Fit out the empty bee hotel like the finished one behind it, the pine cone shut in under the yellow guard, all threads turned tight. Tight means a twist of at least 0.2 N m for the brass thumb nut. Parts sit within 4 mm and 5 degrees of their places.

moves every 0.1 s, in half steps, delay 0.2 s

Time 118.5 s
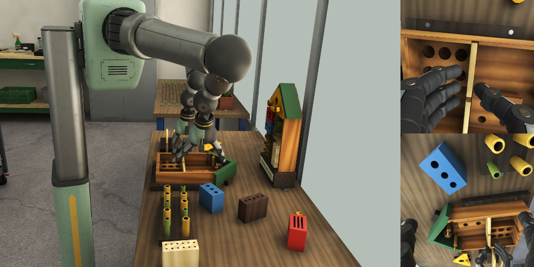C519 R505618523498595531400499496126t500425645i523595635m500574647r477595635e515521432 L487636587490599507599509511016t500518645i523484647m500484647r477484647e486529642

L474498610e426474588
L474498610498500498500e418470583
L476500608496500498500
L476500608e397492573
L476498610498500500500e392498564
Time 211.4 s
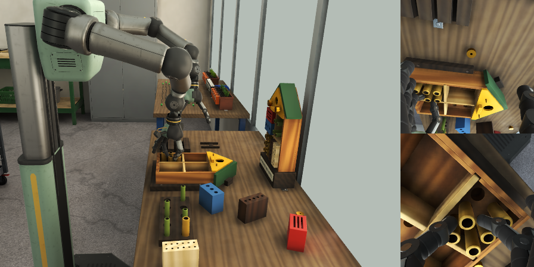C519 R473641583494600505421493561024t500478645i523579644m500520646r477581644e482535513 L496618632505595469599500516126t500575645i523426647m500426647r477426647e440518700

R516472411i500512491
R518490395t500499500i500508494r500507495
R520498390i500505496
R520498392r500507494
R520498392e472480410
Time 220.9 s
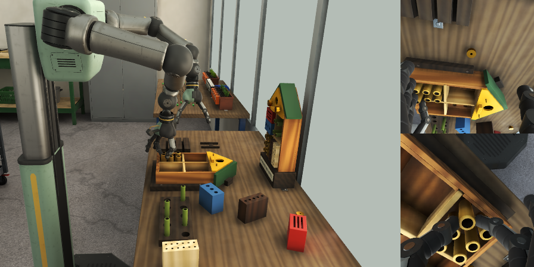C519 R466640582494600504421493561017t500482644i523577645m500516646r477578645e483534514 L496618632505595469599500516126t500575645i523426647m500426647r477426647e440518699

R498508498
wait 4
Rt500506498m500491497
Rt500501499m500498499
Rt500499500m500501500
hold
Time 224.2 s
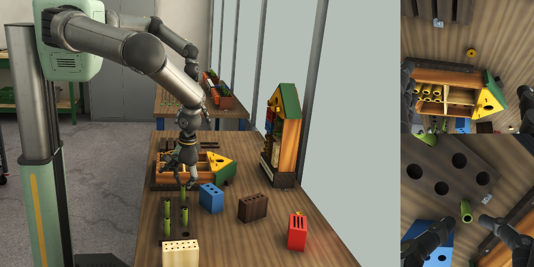C519 R490641520493600506428491569028t500476645i523598633m500522646r477595636e467524462 L496618632505595469599500516126t500575645i523426647m500426647r477426647e440518699

R496500500500502500500
Ri500504496r500504496
Rr500504497
Ri500506494
hold
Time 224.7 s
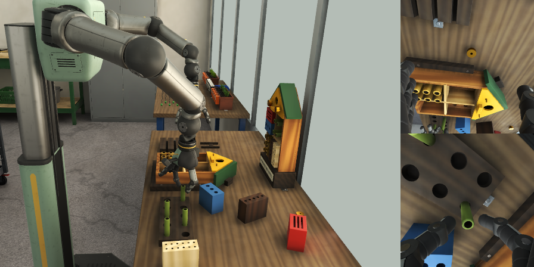C519 R490643520493600505429491569028t500476645i523598633m500522646r477599632e467526462 L496617632505595469599500516126t500575645i523426647m500426647r477426647e440518699

R498498502
R498498504i500504496
hold
hold
hold
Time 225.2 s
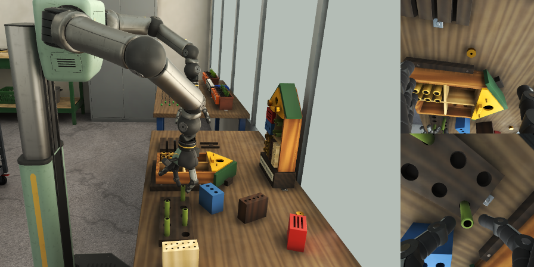C519 R490643520493600505429491569028t500476645i523599632m500522646r477602629e467526463 L496618632505595469599500516126t500575645i523426647m500426647r477426647e440518699

Rt500503500m500497500
R498498500500498500500t500505500i500504496m500496500
Rm500496500
Rt500504500m500496500
Rt500504500m500496500
R498496500t500504500m500496500
R498480500t500504500m500496500
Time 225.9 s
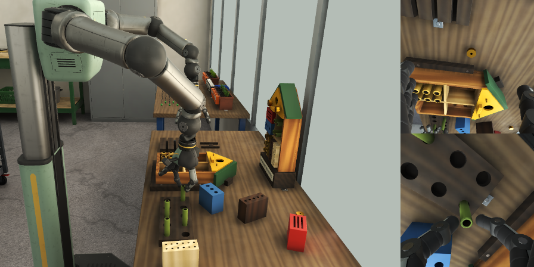C519 R490643520493600505428491569020t500480645i523598633m500518646r477602629e467526463 L496618632505595469599500516126t500575645i523426647m500426647r477426647e440518699

R498460500t500504500m500496500
R500436502t500501500m500498500
R501424510t500504498i500503498m500492497r500497502
R511436542500502500500t500508497i500499501m500486494r500494505e521470527
R520458573t500510496i500496503m500484493r500494505e542480559
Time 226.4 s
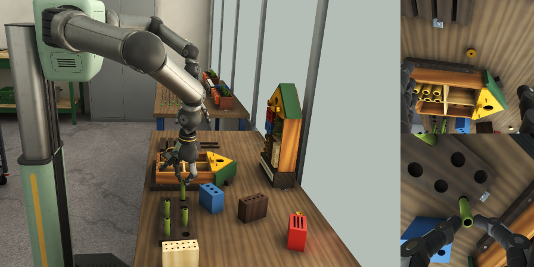C519 R490635521493600505428491569013t500484645i523598633m500515647r477602629e466522461 L496618632505595469599500516126t500575645i523426647m500426647r477426647e440518699

R526476591t500511496i500493506r500494505e551492580
R529484598i500493505r500494505
R529486598i500494504r500493505
R526488593r500493504
R524488593r500493504
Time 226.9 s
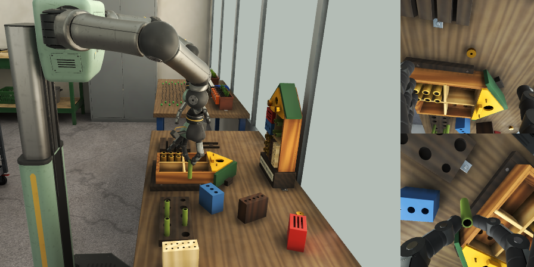C519 R497625539493600505429492569010t500485645i523593637m500513646r477595636e476517475 L496618632505595469599500516126t500575645i523426647m500426647r477426647e440518699

R528486594r500493504
R528490594i500504498r500493504
R526500589r500493504e515502598
R516528558e508518573
R506554521
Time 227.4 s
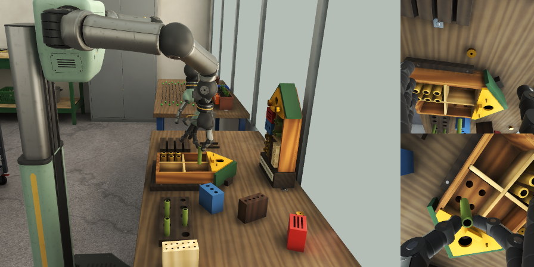C519 R505622565493600505429492570010t500485645i523585642m500513646r477584642e484518498 L496617632505595469599500516126t500575645i523426647m500426647r477426647e440518700

R498558500i500499500r500498501
R499540494
R499520494i500498501r500499500
Ri500495502
hold
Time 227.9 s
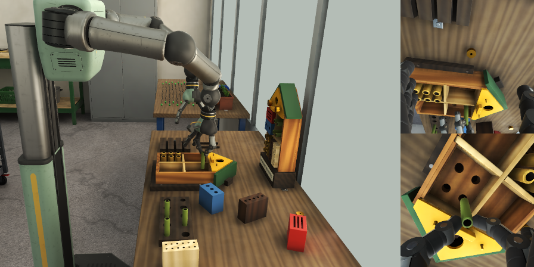C519 R507633573493600505429492569010t500485645i523587641m500513646r477579645e484525509 L496618632505595469599500516126t500575645i523426647m500426647r477426647e440518699

Ri500495502r500499500
Ri500495503
hold
hold
R496498496
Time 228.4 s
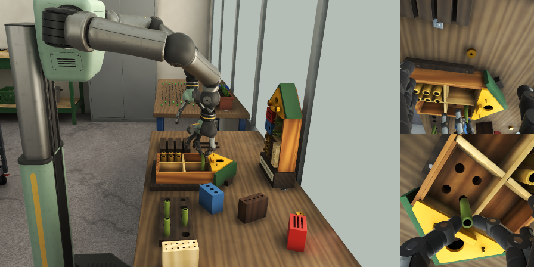C519 R507634573494600505429492569010t500485645i523581644m500513646r477577645e484525509 L496618632505595469599500516126t500575645i523426647m500426647r477426647e440518699

hold
Ri500501499
R498498498
hold
R498500498i500499500
R498504498498500500500
R498508498
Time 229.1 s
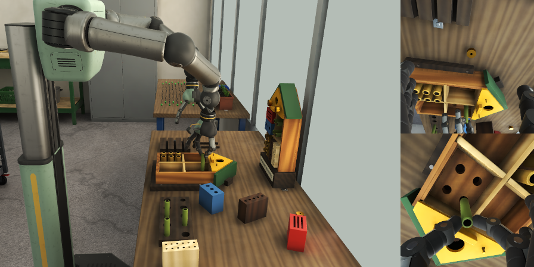C519 R507634572494600505429492569010t500485645i523579645m500513646r477577645e484525509 L496618632505595469599500516126t500575645i523426647m500426647r477426647e440518699

R500510498
R500508498
R498508498
R496508498
R496510498
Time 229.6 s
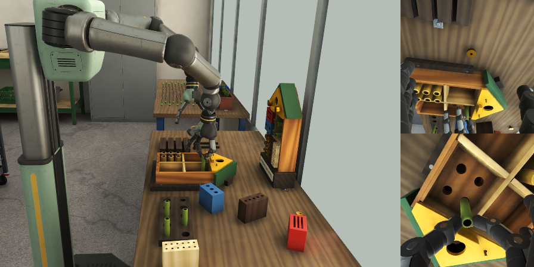C519 R508636573494600505429492570010t500485645i523577645m500513646r477577645e484527510 L496618632505595469599500516126t500575645i523426647m500426647r477426647e440518699

R498510498
R498508498
R498508498
R498508498
R498508498
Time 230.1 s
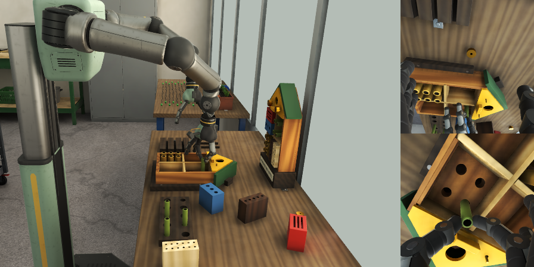C519 R507639573493600505429492570010t500485645i523577645m500513646r477577645e484528511 L496618632505595469599500516126t500575645i523426647m500426647r477426647e440518699

R498508498500500498500
R498508498
R496508498
R498506498
R498502498
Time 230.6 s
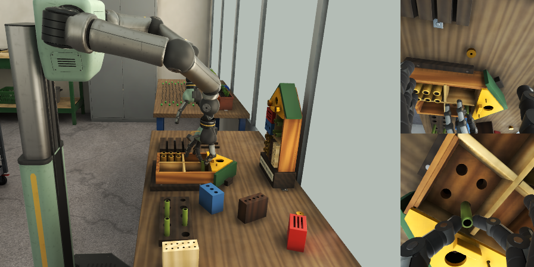C519 R507641573494600504428493569010t500485645i523577645m500513646r477577645e483530511 L496618632505595469599500516126t500575645i523426647m500426647r477426647e440518699

R498500498
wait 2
Rt500505498m500493497
Rt500500499m500499500
R498498498500498500500t500499500m500501500
Rt500499500
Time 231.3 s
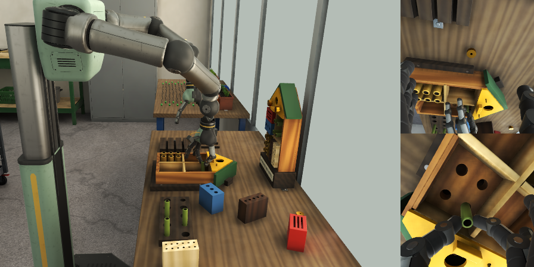C519 R507642573494600505428493569011t500485645i523577645m500514646r477577645e483531512 L496618632505595469599500516126t500575645i523426647m500426647r477426647e440518699

Rt500499500m500501500
Rt500499500
Rt500496500m500503500
R496496498
R496480498500502500500i500506497r500506497
R497460494500504500500i500513493m500502500r500513493
R491450475500510500500i500514492r500514492
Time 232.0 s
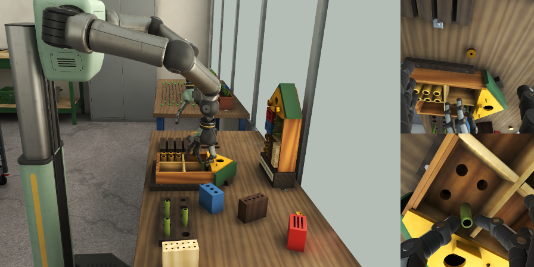C519 R507642573494600504428493569019t500480645i523578645m500518646r477577645e483531512 L496618632505595469599500516126t500575645i523426647m500426647r477426647e440518699

R482452450500514500500i500513492r500517490
R472470424502516500500i500511492r500513491e493476417
R466488406502516500500i500509494r500509493
R463498401500516502500i500507495r500504496
R465500399500516502500i500505496r500502498
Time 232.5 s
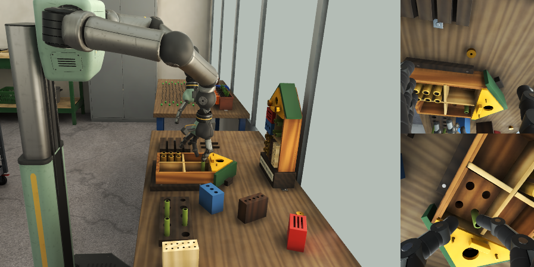C519 R503632560495600505436493577022t500479645i523596634m500519646r477598633e483524498 L496618632505595469599500516126t500575645i523426647m500426647r477426647e440518699

R465500401500516500500r500505496
R463500403500516500500
R463498401500516500500e455488414
R463498401500516500500i500502498
R465498401500516500500r500502498
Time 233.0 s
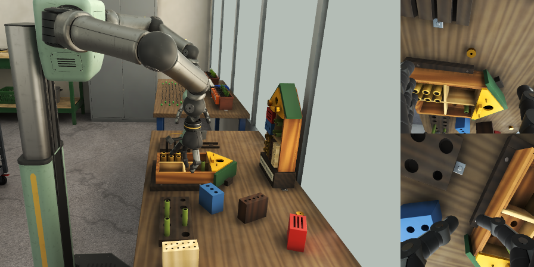C519 R494632534496600506448492585022t500479645i523601631m500519646r477600631e473523471 L496618632505595469599500516126t500575645i523426647m500426647r477426647e440518699

R465500403500514502500
R465500403500514502500r500502498
R465500403500516500500
R466506408500516500500
R467516416500516500500
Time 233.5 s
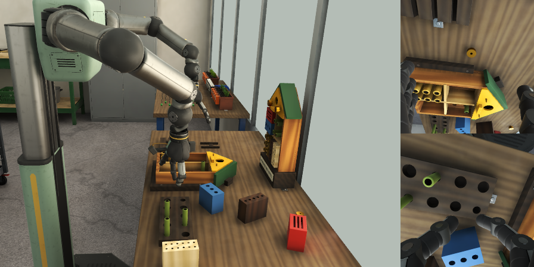C519 R484632508496600507461492592022t500479645i523601631m500519646r477601631e456521449 L496617632505595469599500516126t500575645i523426647m500426647r477426647e440518699

R480532447500514500500e470506481
R492544483500510500500e506510505
R500542500
R500532502
R498516502
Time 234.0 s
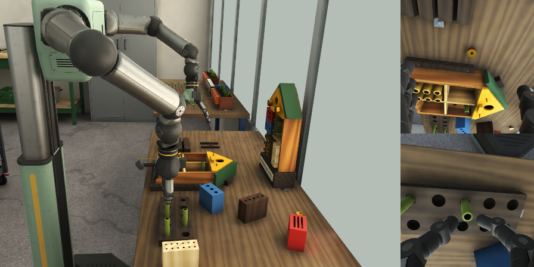C519 R479640493497600508473491596022t500479645i523601631m500519646r477601631e443522440 L495617632505595469599500516126t500575645i523426647m500426647r477426647e440518699

hold
hold
hold
hold
hold
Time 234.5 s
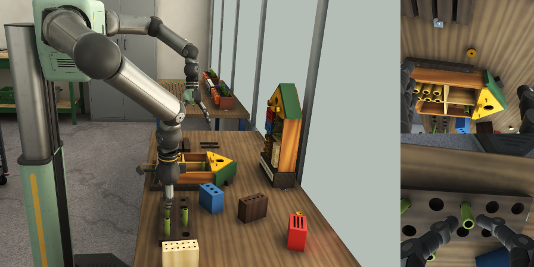C519 R479643493497600508473491596022t500479645i523601631m500519646r477601631e445524441 L495617632505595469599500516126t500575645i523426647m500426647r477426647e440518699

R500498504
R500498504
hold
R498500502
hold
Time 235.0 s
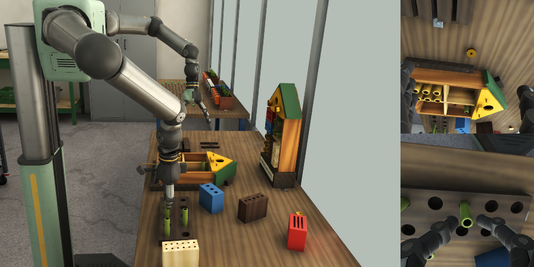C519 R479643494497600508473491596022t500479645i523601631m500519646r477601631e445524441 L496618632505595469599500516126t500575645i523426647m500426647r477426647e440518699

hold
Rt500502500i500502498m500498500r500502498
Rt500504500m500495500
R498498500500498500500t500504500
Rt500504500m500495500
Rt500504500m500495500
R498494502t500499500m500499500
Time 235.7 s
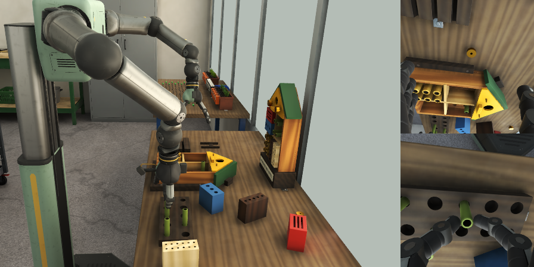C519 R479643494497600508472491596015t500482645i523600631m500515647r477600632e445524442 L496617632505595469599500516126t500575645i523426647m500426647r477426647e440518699

R498478502t500503499i500502498m500494498r500502498
R498460502498502500500t500507497i500499501m500488495r500499501
R500436504t500511496i500495504m500484493r500495504
R500422514i500493505m500486494r500493505
R507436547t500511496i500493505m500485494r500493505
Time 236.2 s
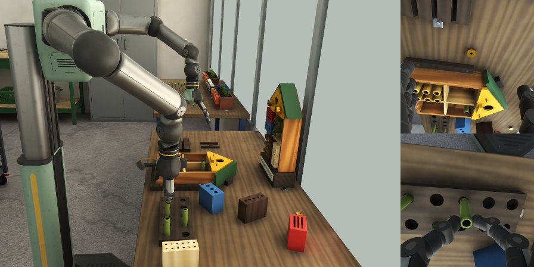C519 R479637494497600507472492596011t500484645i523599632m500512646r477599633e444522441 L496618632505595469599500516126t500575645i523426647m500426647r477426647e440518699

R513462578500500500500i500493505r500493505
R519482597i500493504r500493504e576496557
R521490603i500493504r500493504e583496570
R520490605
R517490603i500494503r500494503
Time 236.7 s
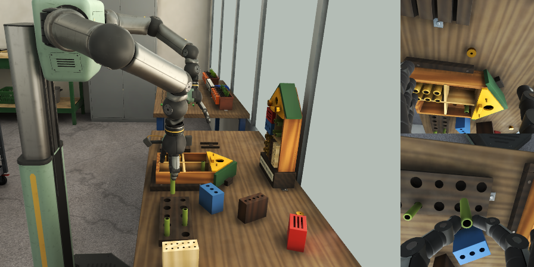C519 R483625511497600507473492596010t500484645i523588640m500513646r477587641e452518446 L496617632505595469599500516126t500575645i523426647m500426647r477426647e441518699

R517490601502500500500i500494503
R517490599i500494503r500495502
R519490599i500496502r500496502e554500589
R519490603
R519490603
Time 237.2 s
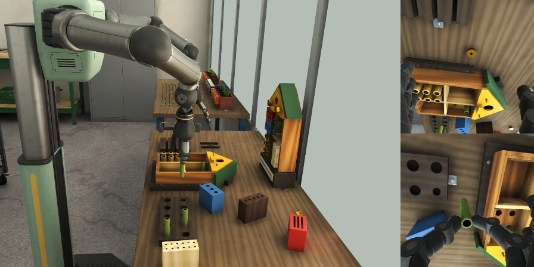C519 R489623538497600508473492596010t500484645i523580644m500513646r477580644e470520466 L496617632505595469599500516126t500575645i523426647m500426647r477426647e440518699

R519490601
R519492599
R516500590
R509530559e512518568
R504556523
